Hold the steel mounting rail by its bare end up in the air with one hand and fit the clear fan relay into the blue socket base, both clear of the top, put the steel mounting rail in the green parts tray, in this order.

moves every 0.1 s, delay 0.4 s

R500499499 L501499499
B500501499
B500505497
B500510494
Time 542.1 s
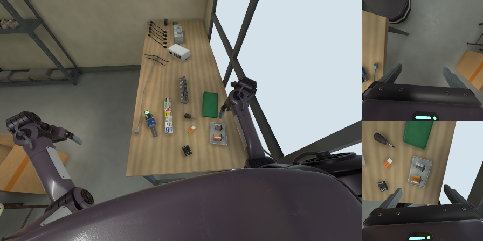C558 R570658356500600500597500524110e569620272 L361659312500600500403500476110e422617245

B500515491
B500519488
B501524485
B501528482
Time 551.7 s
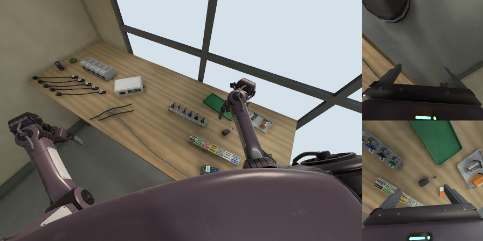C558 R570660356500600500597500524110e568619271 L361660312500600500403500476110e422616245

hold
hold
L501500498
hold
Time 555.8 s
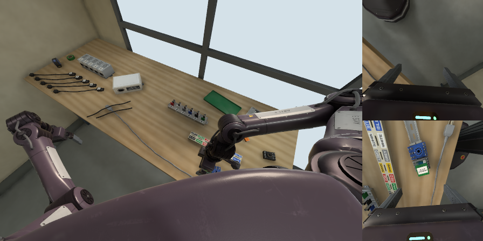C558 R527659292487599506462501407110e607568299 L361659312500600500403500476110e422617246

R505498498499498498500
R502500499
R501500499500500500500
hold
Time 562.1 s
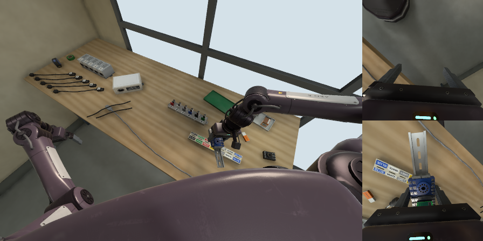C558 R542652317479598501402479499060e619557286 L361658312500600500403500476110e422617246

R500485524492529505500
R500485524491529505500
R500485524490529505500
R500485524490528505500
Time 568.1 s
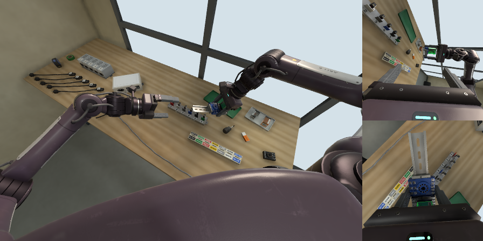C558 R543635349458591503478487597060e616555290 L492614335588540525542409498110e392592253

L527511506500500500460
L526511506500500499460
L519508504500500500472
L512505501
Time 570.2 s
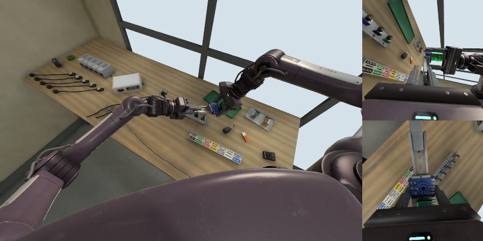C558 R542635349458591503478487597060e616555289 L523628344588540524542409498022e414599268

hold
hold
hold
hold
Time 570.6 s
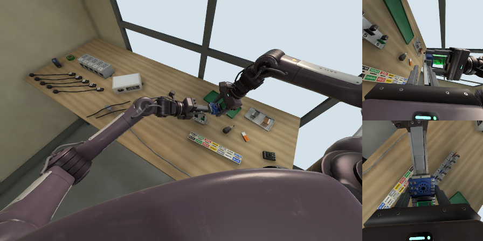C558 R542635349458591503478487597060e616555289 L530631346588540524542409498022e420600271

hold
L502500499
L504500499500499500478
L503500499
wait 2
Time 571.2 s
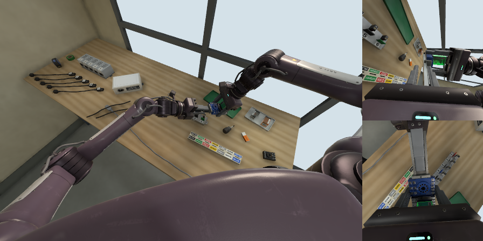C558 R542635349458591503478487597060e616555289 L530632346588540524542409498022e420600271

hold
hold
hold
L498500498500500500500
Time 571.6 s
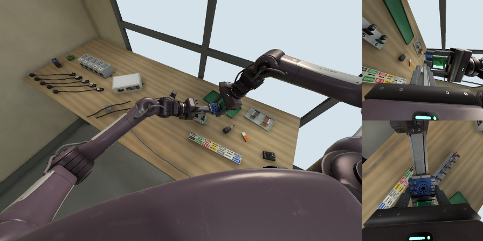C558 R542635349458591503478487597060e616555289 L532632346588540525542409498005e421600271

hold
hold
R500498499500500500518 L499499499
hold
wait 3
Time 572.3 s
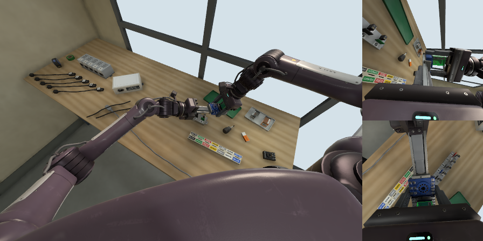C558 R542635349458591502478487597060e616555290 L532632346588540525542409498001e421600271

hold
hold
R502494498
R505487498
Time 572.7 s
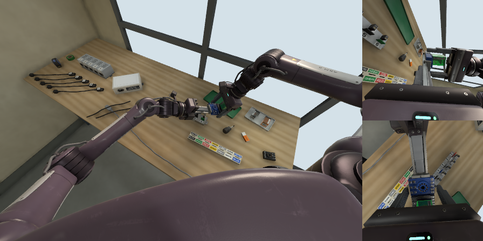C558 R542635349458591502478488597078e616555290 L531632346588541525542409498001e421600271

R510476498
R515467497
R521462498502499498500 L499498498
R528462501504499495500
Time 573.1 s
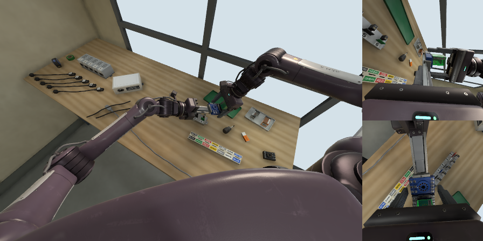C558 R543633349458591502478488597078e616555289 L532632346588541525543410498001e421600271

R536471504507497490500
R542483507510495485500
R546498511512494481500
R548511513514493478474
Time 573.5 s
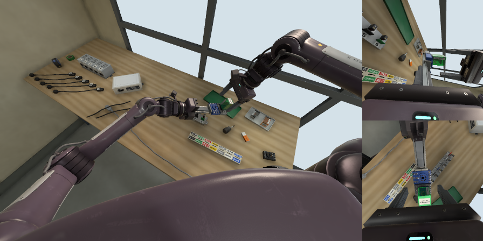C558 R552619349460592505478486596078e619552284 L532632346588541525542409498001e421600271

R546523514514493477500
R544531515513494477500
R541537515512494476500
R539540515511494476500
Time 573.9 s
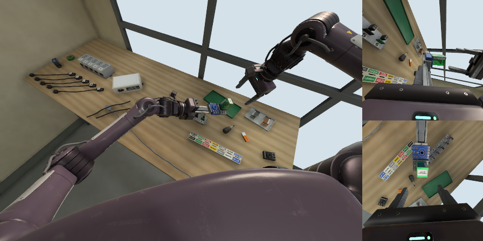C558 R571614354482597518466477591078e622550280 L531632346588541525542409498001e421600271

R539542515510494476500
R539542514509495476500
R538541513508495476500
R537540513508495476500e491511517
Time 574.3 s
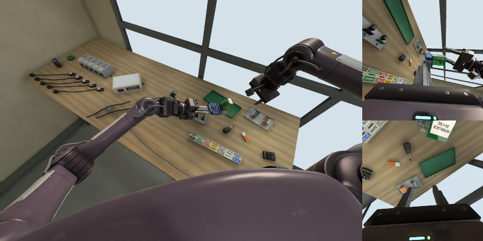C558 R588626360509594533451475583052e623551277 L531632346588541525542409498001e421600271

R533541511507496478500
R527541509505497481500
R519540505503498487500
R511535503503499492500
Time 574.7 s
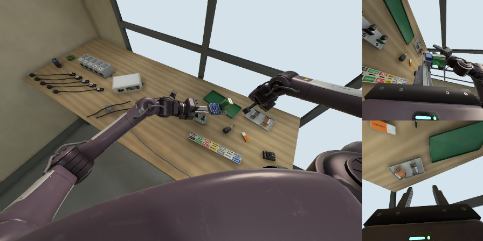C558 R605645367537581546437485576052e622555279 L531632346588541525542409498001e421600271

R505526500502499495500
R500517498
R499507498
R499502498
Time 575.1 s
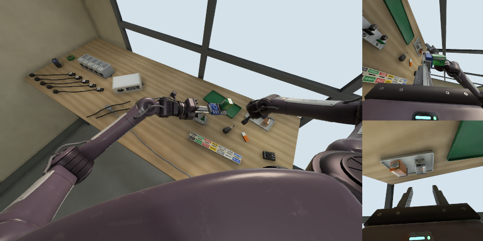C558 R618665372555564554431499573052e616562288 L531632346588541525542409498001e421600271

hold
hold
hold
hold
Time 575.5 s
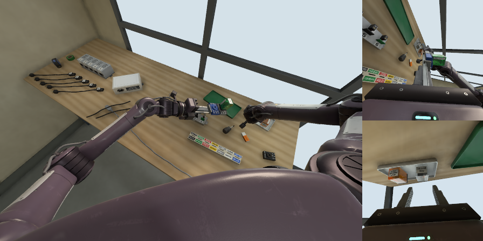C558 R619671372557561555431500572052e612567292 L531632346588541525542409498001e421600271

hold
R498497498
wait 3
R500502500
R501505501
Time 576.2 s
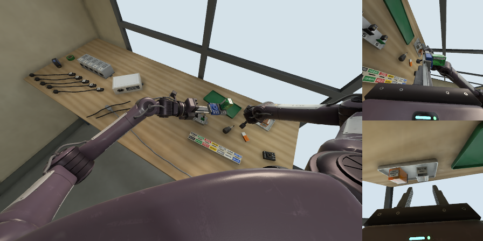C558 R619672372557562555431500572052e612567292 L531632346588541525542409498001e421600271

R501510502500501500500
R501515502
R501519502
R502520502
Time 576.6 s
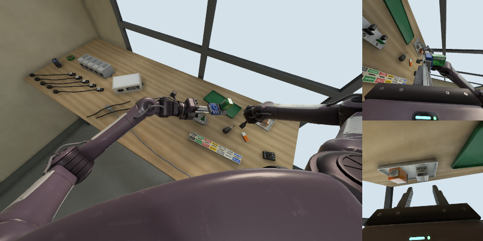C558 R619672372557562555431500572052e612567292 L531632346588541525542409498001e421600271

R501516501
R500511500
R500507499
R500503499
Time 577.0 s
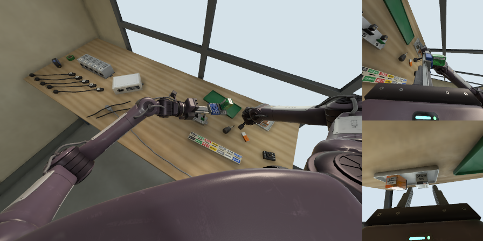C558 R620679374557562554431500573052e608572295 L531632346588541525542409498001e421600271

R500500499
R500499499
hold
R499499499500500500460
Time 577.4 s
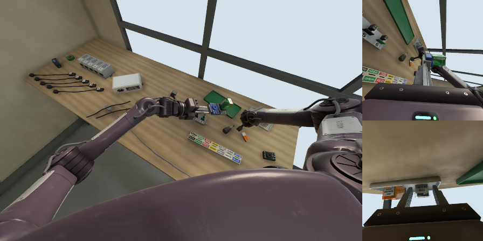C558 R620685375557562554431500573052e604576297 L531632346588541525542409498001e421600271

R499499499500500500460
R499498498500500500460
R499498498
hold
R499499499500500500461
hold
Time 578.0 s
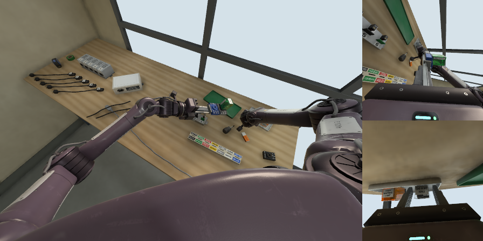C558 R621686375557562554431500573052e604577297 L531632346588541525542409498001e421600271

hold
hold
hold
hold
hold
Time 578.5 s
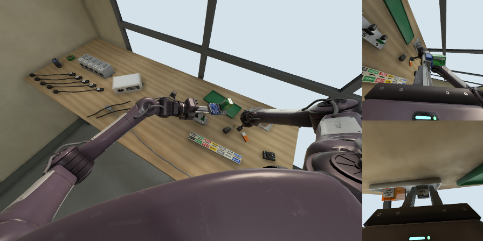C558 R621686375557562554431500573034e604577297 L531632346588541525542409498001e421600271

R499494499
R499487499
R500475499501500501500e510484498
R497465497500500502500
R491457495499500506500
R484452493499499512500
R476451491498499519500
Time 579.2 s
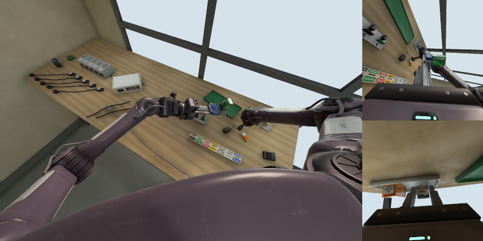C558 R620682374557562554431500572034e605575296 L531632346588541525542409498001e421600271

R468453489496499524500
R463454487495500527500
R461454486494500528500
R461454485493500528500
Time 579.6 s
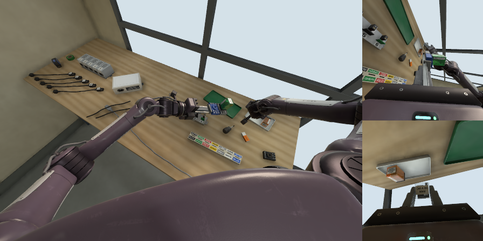C558 R615663372547570554431491572034e615562288 L531632346588541525542409498001e421600271

R460453485491500528500
R460452484490501528500
R460452484489501528500
R460451484487501528500
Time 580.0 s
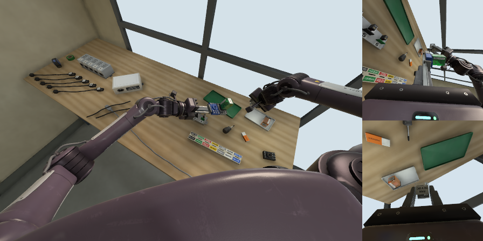C558 R599643367514587548439470573034e624553275 L531632346588541525542409498001e421600271

R460450483486500527500
R460450483486500526500
R461452484484500525500
R464460484483499525500
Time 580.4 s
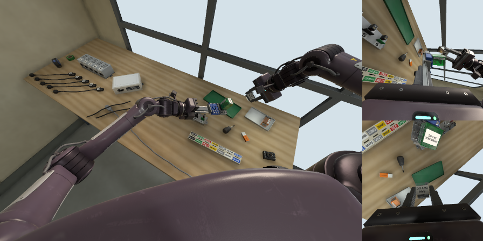C558 R584625361481591536453459578034e626549268 L531632346588541525542409498001e421600271

R468472486482499525500
R473488488481499525500
R477502490482498523500
R481515492485498519500
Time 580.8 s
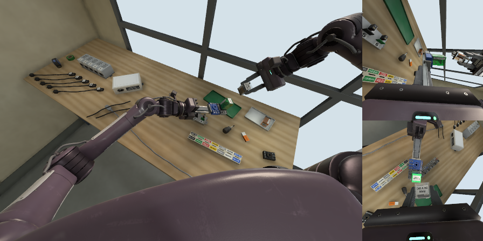C558 R565602354443581514470464588034e625549271 L531632346588541525542409498001e421600271

R483524494488498514500e491506517
R483528495492499509500e493506515
R484527497496500504500e494507512
R487525497499500501500
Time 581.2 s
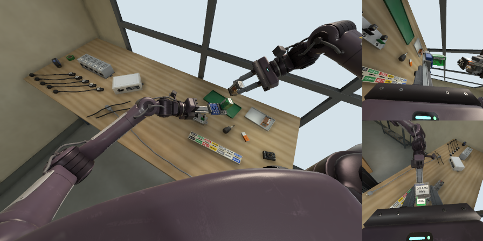C558 R554600349418557493478480596034e623550276 L531632346588541525543410498001e421600271

R490518498
R494511498
R497505499
R498501499
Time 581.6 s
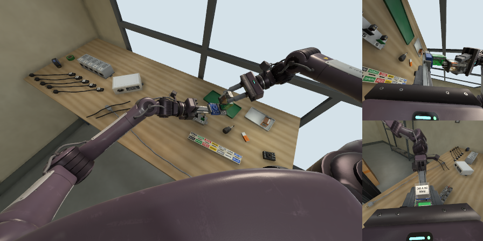C558 R548611348412546486478489597034e621553281 L531632346588541525542409498001e421600271

hold
hold
hold
hold
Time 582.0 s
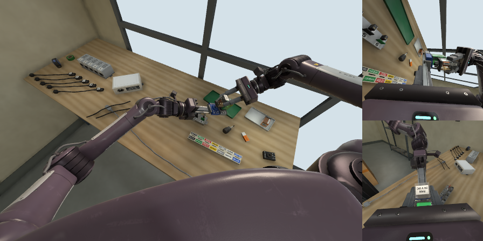C558 R546617348412546486478488597034e620555283 L531632346588541525542409498001e421600271

R498499498
R497499499
R497499499
hold
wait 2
